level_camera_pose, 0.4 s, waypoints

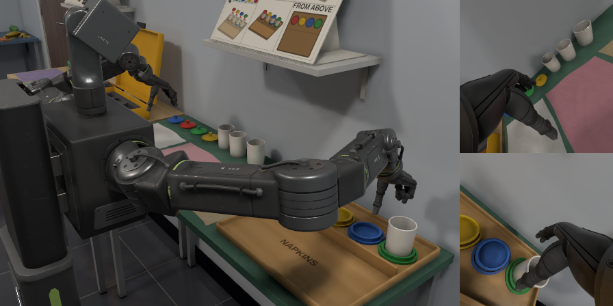R 366 525 879, 1 100 0, 82 -1 58, 81, tips 13 -8 104, 20 88 104, 5 87 105, -8 33 56, -18 33 50. L -230 462 1425, 0 100 0, -81 0 -58, 81, tips 13 10 103, 18 -89 104, 3 -90 105, -11 -90 102, -24 -88 86. Base. Camera 645, 0 41 91, 100 0 0
R591631470501600500582499558081t500500500i500500500m500500500r500500500l500500500 L442616606500600500419500442081t500500500i500500500m500500500r500500500l500500500 B500500500

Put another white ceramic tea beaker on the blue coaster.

R590631472500600500581499558081
